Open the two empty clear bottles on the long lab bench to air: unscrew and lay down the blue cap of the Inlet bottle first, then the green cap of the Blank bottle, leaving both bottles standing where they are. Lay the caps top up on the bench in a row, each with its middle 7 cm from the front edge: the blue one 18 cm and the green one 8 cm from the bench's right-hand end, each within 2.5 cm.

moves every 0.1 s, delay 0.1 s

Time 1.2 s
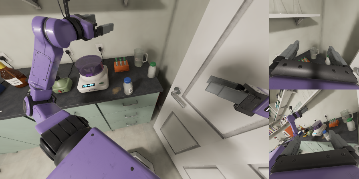C549 R557550300424507565562539568094e621556184 L462527375549507587584520450094e388589303

hold
R500502500 L500502500
R500508500e500508500 L500508500e500508500
R500516500e500517500 L500516500e500516500
R500525500e500525500 L500525500e500525500
R500530500e500528500 L500530500e500530499
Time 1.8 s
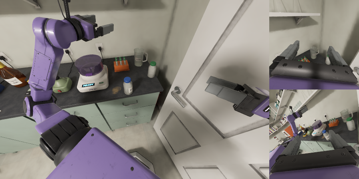C549 R557550300424507565562539568094e621557184 L462528375549507587584520450094e388591303

R500533500e500529499 L500532500e500532498
R500531500e500528500 L500530500e500530499
R500528500e500527500 L500528500e500528500
R500527500e500527500 L500528500e500528500
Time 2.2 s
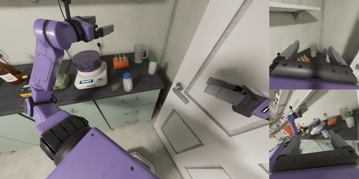C549 R557552300424507565562539568094e621557184 L462529375549507587584520451094e388592303

R500526500e500528500 L500527500e500527500
R500526500e500527500 L500526500e500526500
R500522500e500525500 L500522500e500523501
R500516500e500520500 L500516500e500517502
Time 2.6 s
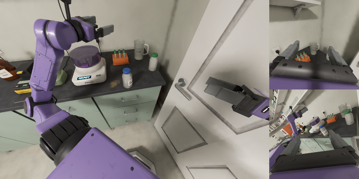C549 R557552300424507565562539568094e621557184 L462529375549507587584520451094e388591303

hold
hold
R500500499
hold
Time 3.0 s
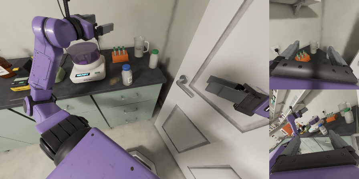C549 R557550300424507565562539568094e621556184 L462527375549507587584520450094e388589303

hold
hold
R486501500500502498500 L505507499499501512476
R470502501501505496500 L510515498499503525500
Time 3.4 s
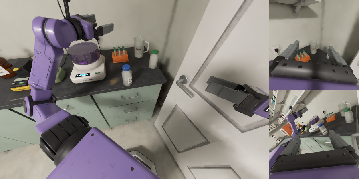C549 R557550300424507565562539568094e621556184 L462528375549507587584521450092e388589303

R452509508501508493500 L516523497498507541500
R444519517502511491500 L519529496497512550500
R442529527502512490500 L521532496495517555500
R445535533502513490500 L521534496494521555500
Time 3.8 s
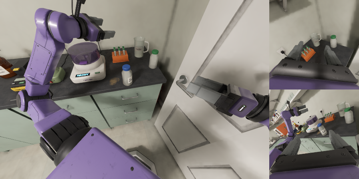C549 R540554304432512572572532562094e619545194 L468536374547534582559556443070e388575307

R449539536503512491500 L521534495493526554500
R452541537503512491500e466466576 L520533493492531552500
R454542539504512492500e457473580 L519533492491535549500
R455543540504512492500 L518533492489539545500
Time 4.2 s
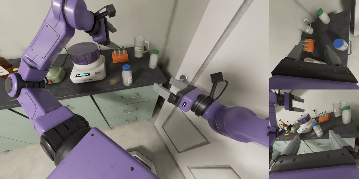C549 R522568316445517582583521552094e608532220 L475548372536569563493569428070e394558312

R456543541504512493500 L517533493487542541500
R456543541504512493500 L516532493485544538500
R458543540505512493500e430505566 L514531492483546533500
R459541538505512493500 L512529492482545528500
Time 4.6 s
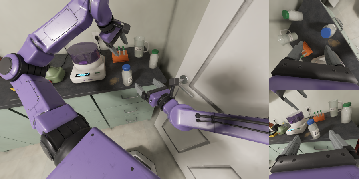C549 R506583331458517589591511540094e587530246 L481559369520592535429538441070e404543316

R463537534505510494500 L509526493482541521500
R468531529504509495500 L507523494484536516500
R476524522503507496500 L505517495487528511500
R483517516502505497500 L504512496490521508500
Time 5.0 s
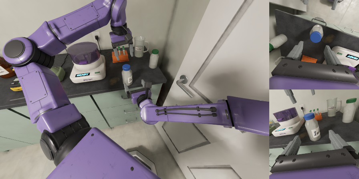C549 R494595343471515594596502529094e567537260 L485569367505600507402506479070e415536319

R491510509e487512509 L502506498494511504500
Re496508505 L501503499
R499501500
hold
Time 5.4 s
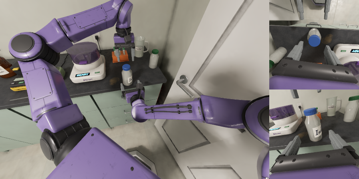C549 R490599346474514596596500526094e563540262 L485571366500600500400500493070e418535320

hold
R497502511e502512505
R493504524e503526511 L500501500
R489506538e504542516 L500509500
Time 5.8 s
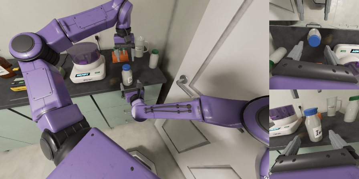C549 R489599350474514596596500526094e564543264 L485571366500600500400500492070e417535320

R487507545e503553517 L500518500
R488507545e500557515 L500526499
R489507540e492546511 L500527498
R492505530e489530506 L500523498e493516505
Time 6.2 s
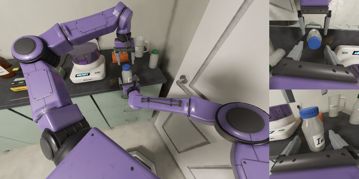C549 R485602365474514596597500526094e563561269 L485579366500600500400500492070e415539321

R494503521e490521504 L500516498e495514505
R496501511e495514502 L499509499
R499501505 L500504500500501500500
L500501500
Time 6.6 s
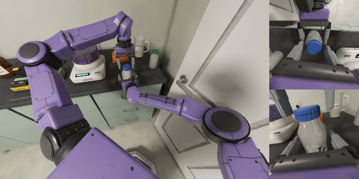C549 R483603371474514596597500526094e561567270 L485583365500600500400500493070e414542322

hold
hold
R499500500500500500460 L500500500500500500460
R500500500500500500460 L500500500500500500460
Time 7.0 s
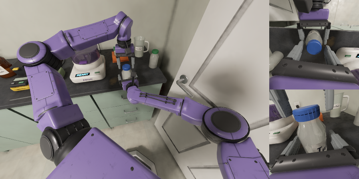C549 R484603371474514596596500526089e561567270 L485583365500600500400500493070e414542323

R500500500500500500460 L500500500500500500460
R500500499500500500490 L500500500500500500460
R500500499500500500490 L500500500500500500490
R500500499500500500490 L500500500500500500490
L500500500500500500490
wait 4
L500499500500475500500
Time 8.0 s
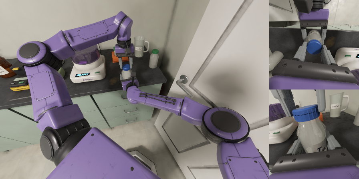C549 R483603371474514596597500526068e561567271 L485583366500600500400500493048e414543323

L500499500500451500500
L501499500500432500500
L501499500500428500500
L500499500500428500500
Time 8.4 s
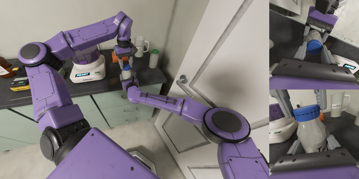C549 R483603371474514595596500527068e561567270 L485583366500600500427500432048e414544323

L500499500500428500500
L500499500500428500500
L500499500499428500500
L500499500499429500500
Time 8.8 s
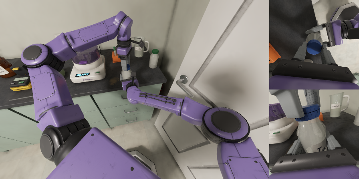C549 R483603371474514595596500526068e561567270 L485583366500600500496500400048e414546324

L500499499499429500500
L500499499499429500500
L500499499499429500500
L500499499499429500500
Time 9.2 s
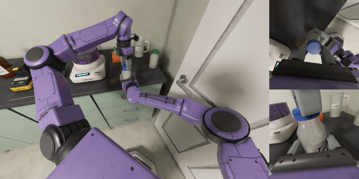C549 R483603371474514595596500526068e561567270 L485583366500600500581500441048e414548325

L500499499499429500500
L501499499499428500500
L501499499500429500500
L501499499500429499500e500499500
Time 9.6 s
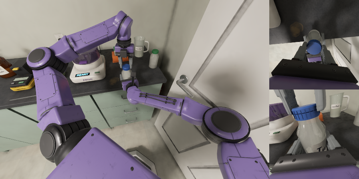C549 R484603371474514596596500526068e561567270 L485583366500600500599500515048e414549326

L500499499500429499500
L500499499500428499500
L500499499500428499500e500499500
L501499500500429499500
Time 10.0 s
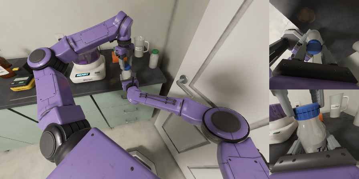C549 R484603371474514596597500526068e561567271 L485583366499600500552500586048e414550326

L501499500500429499500
L501499500500429500500e501499500
R499500500 L500499500500429500500
L500499500500429500500
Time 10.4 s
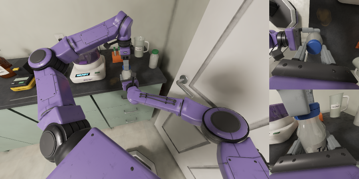C549 R484603371474514596597500526068e561567270 L485583366500600500467500594048e414549326

L500498500500433500500
L500494500500453499500
L500491500500476499500
L500491499
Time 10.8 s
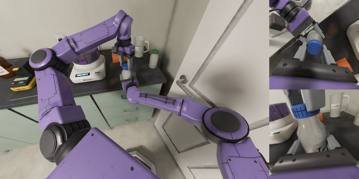C549 R483603371474514596596500526068e561567270 L485581366500600500412500547048e415550326

hold
hold
hold
L509490505500507501500
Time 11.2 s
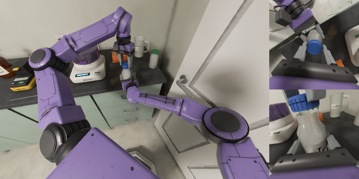C549 R483603371474514596597500526068e561567271 L485580365500600500411500547048e415550326

R501500500500500500526 L519481510500516501500e524480504
L538481520500531500500e542475508
L553493526500543500500
L558514529501555500500
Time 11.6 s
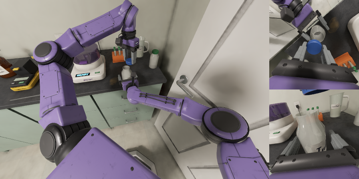C549 R484603371474514596597500526094e561567271 L499574373499600499436500577048e428542329

R500499498 L553533527501562499500
R503498489 L536552520501563499500
R505496477 L520564511501559499500e511519510
R509494464 L508568505501548499500e498519507
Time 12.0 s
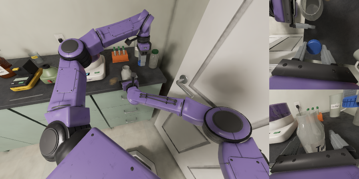C549 R484602367474514595596500526094e563565270 L510590379499600500498500600048e441546333

R511493457 L504564501500537499500e495514504
R512493457 L502555500500525499500e496515504
R511495462 L501546500500516499500e497514504
R509496471 L500535500500508499500e497511503
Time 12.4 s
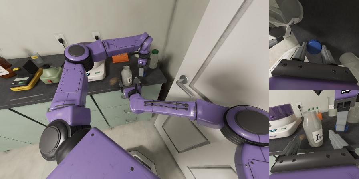C549 R488600353474514595596500526094e572558267 L512610379500600500534500594048e441551335

R506497478 L499526500e499506502
R503498488 L499515499
R501499494
hold
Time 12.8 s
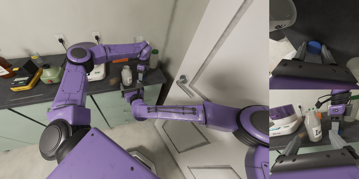C549 R490599347474514595596500526094e574556266 L511617379500600500537500593048e440553335

hold
hold
L500500500500500500523
hold
hold
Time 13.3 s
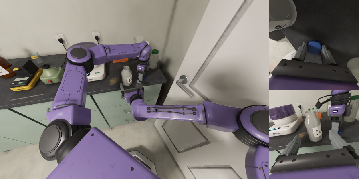C549 R490599347474514596597500526094e575556266 L511617379500600500537500593071e440553335

hold
R505498496500503500500 L501491501502507498510
R512494490499507500500 L502477502506519495500
R523490484498512500500 L505457505512534491500
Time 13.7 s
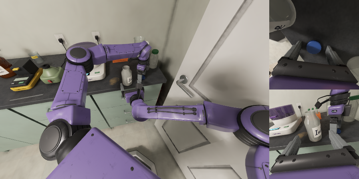C549 R491599346477514596597500523094e575555265 L512615379503600502544497590081e439552334

R531487481498517500500 L507441507518547488500
R536488483500519499500 L510431512523556488500e473479486
R536491488501518499500 L512428517527559490500e478479486
R532495495501515500500 L516433523531558493500
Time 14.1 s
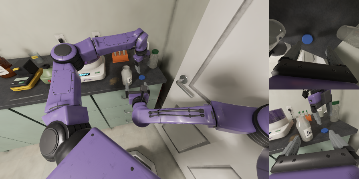C549 R503595340497515599600500503094e576547263 L515592384524595519586470542081e430545331

R526497499501512500500 L521441530535556495500
R518498502501508500500 L525453538539554498500
L528465545542551500500e508503504
R504500501 L529478548541544502500e514503505
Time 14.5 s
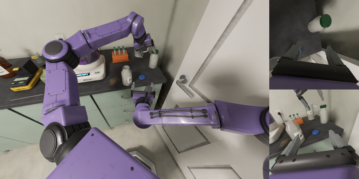C549 R510594340508514599600500492094e575545262 L523573396546581536587466464081e429544330

L529487547539537503500
L525494540533528503500
L519498532526520503500e515506506
L512500521517512502500e511501503
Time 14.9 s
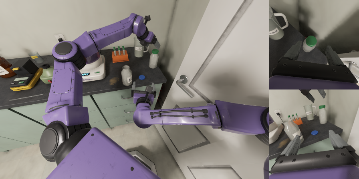C549 R510594340508514599600500492094e575545262 L532570410560566546565493424081e435547332

L506501511509506501500
hold
hold
hold
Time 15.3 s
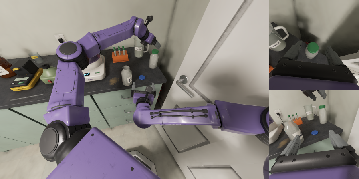C549 R510594340508514599600500492094e575545262 L534570413562563547561500421081e437547333

L504509503
L508518505
L511527507
L511528508
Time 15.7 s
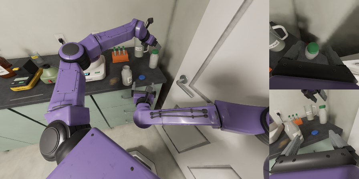C549 R510594340508514599600500492094e575545262 L536575415562563547561500421081e439549334

L509524507
L506517505
L504510502
hold
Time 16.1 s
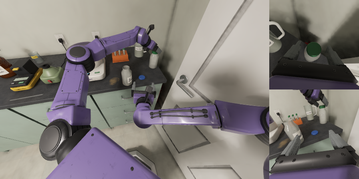C549 R510594340508514599600500492094e575545262 L539582417562563547561500421081e442552335

hold
hold
L499499500500500500460
L499499500500500500460
L500499500500500500460
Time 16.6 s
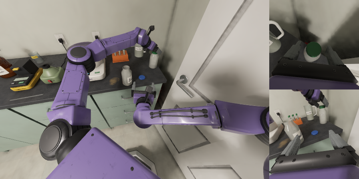C549 R510594340508514599600500492094e575545262 L539582417562563547561500421081e442552335

hold
hold
hold
L500500500500500500460
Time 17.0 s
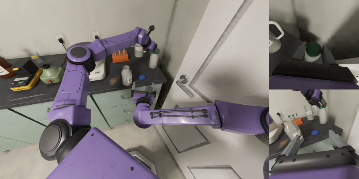C549 R510594340508514599600500492094e575545262 L539582417562563547561500421048e442552335

L500500500500500500490
L500500500500500500490
L500500500500500500490
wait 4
L494492493500504501500
L488485485499508503500e486490495
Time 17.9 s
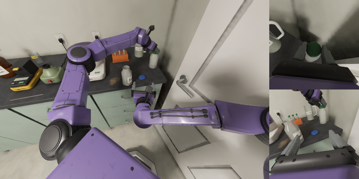C549 R510594340508514599600500492094e575545262 L538582416562563547560500420047e441552335

L476483472498515505500e472488492
R499499499 L466487461497522506500e463489489
L459493453497527506500e455495487
L458496450497529505500e456502487
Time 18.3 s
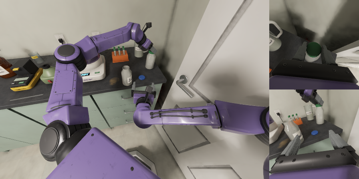C549 R510594340508514599600500492094e575545262 L528577405567568531541502409047e429548332

L460499447497531503500e458509487
L464500444497532501500
L471500441498533498500
R500500501 L479500439498533496500e473513489
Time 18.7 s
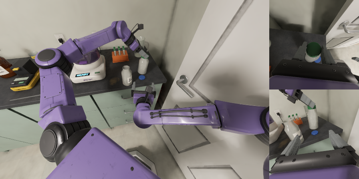C549 R510594340508514599600500492094e575545262 L515577385572570503505500400047e415552327

R501501509 L491501444498529495500e482507491
R502503519 L500502451499524494500e490504495
R504505531 L506502463499518495500
R504506540 L507502473499513496500
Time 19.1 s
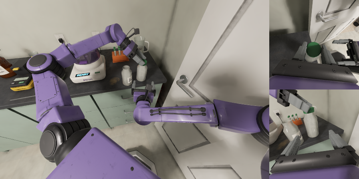C549 R511595346508514599600500492094e575548263 L513577368574565480474500403047e409555325

R504506544 L505501485499507497500
R503506543500500500500
R503506537 L500500498500501499500
R503505531
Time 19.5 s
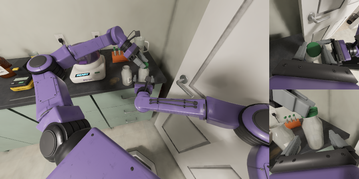C549 R512597362509514599600500491094e573555266 L514578364574563475468500405047e409555324

R502503523
R502502517
R500501509
R500500504500500500460 L500499500
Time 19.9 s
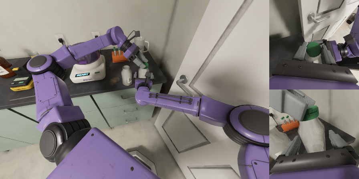C549 R513598368509514599600500491094e571559267 L514578364574563475468500405047e409555324

R500500501500500500460
R501500500500500500460
R501500500500500500460
R501500500500500500490
R501500500500500500490
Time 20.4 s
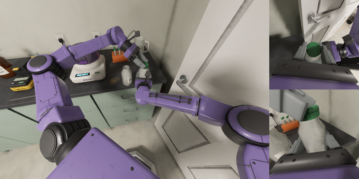C549 R513598368508514599600500492066e571559267 L514578364574562475468500405047e409555325

R501500500500500501490
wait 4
L500500500500500500523
hold
R500499499500500500500
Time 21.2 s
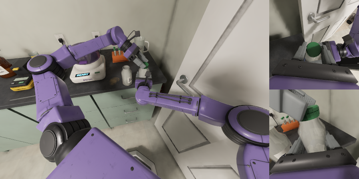C549 R513598368508514599600500491066e571559267 L514578364574562475468500405071e409555325

hold
L500496499504503502500
L500491499511508505500
R500500500 L500487499522517510500
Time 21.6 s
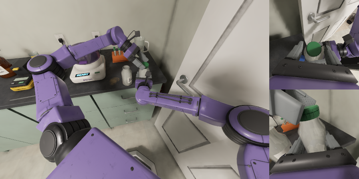C549 R513598368508514599600500491066e571559267 L514577364573564475466502406070e410554325

L500489499531527515500
L500492500536535519500
L500494500535540522500
L499495501532543524500e540461498
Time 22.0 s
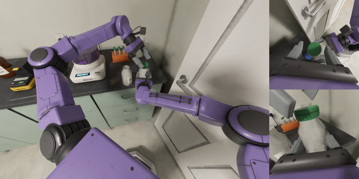C549 R513598368508514599600500491066e571559267 L514574364552583482435525428070e420544326

L498496501528544525500e542464497
L497496501523543524500e539473497
L498496500517538522500e535483500
L498497500511531519500e529488499
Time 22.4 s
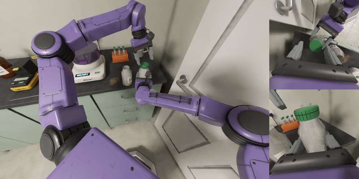C549 R513598368508514599600500491066e571559268 L513572364518598494403517480070e433534326

L499498500507523515500
L499499500504515510500
L500499500502508505500
hold
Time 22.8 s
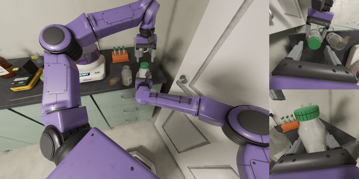C549 R513598368508514599600500491066e571559267 L513571364500600500400500509070e440531325

hold
hold
L500509499
L500517499
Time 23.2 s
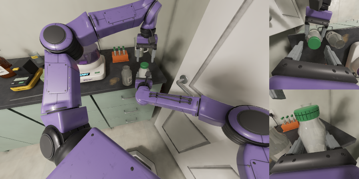C549 R513598368508514599600500491066e571559267 L513572364500600500400500509070e440531325

L499522499
L499518500
L500511500
hold
